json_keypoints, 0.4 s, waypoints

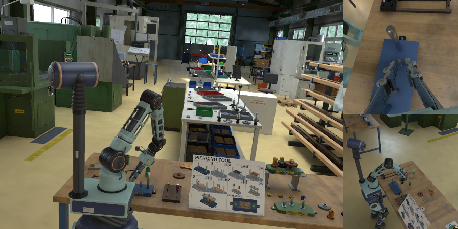R 340 -56 76, -19 51 -84, 93 36 0, 22. Base. Camera -1385 -309 906, 97 3 -23, 4 -100 8
{"arm": {"points": [363.1, -116.5, 176.7, 320.8, -63.0, 75.8, 359.8, -48.2, 76.0]}, "base": [0.0, 0.0, 0.000]}

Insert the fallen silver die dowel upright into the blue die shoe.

{"arm": {"points": [348.1, -74.0, 214.0, 328.5, -52.9, 97.1, 347.5, -44.0, 97.4]}, "base": [-0.1, 0.1, 0.000]}
